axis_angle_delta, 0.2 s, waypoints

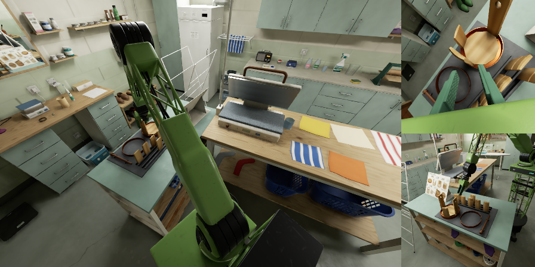R 977 -113 224, 51 -6 -86, -26 -96 -9, 42. Base. Camera 2 141 952, 54 -47 -69, -66 -75 0

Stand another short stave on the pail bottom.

position: -6.0 0.8 -3.1; rotation: 0.33 0.70 -0.63 22.8; gripper: 3.4
base: 0.0 0.0 0.0
